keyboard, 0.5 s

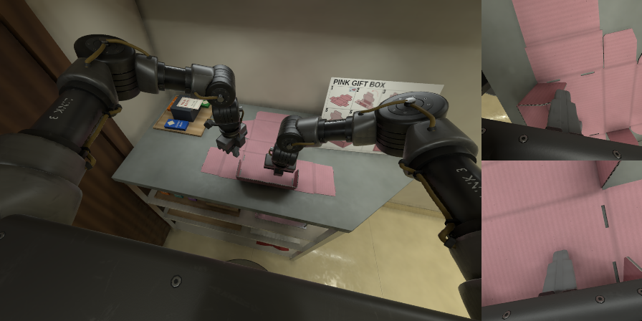R 150 635 410, 6 95 31, 98 0 -20, 0. L -18 544 427, 11 99 3, 60 -9 80, 0. Base. Head 11 54. Camera 652, 0 81 59, 100 0 0

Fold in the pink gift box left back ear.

L> a22 f8 w42 i1 e20 j2
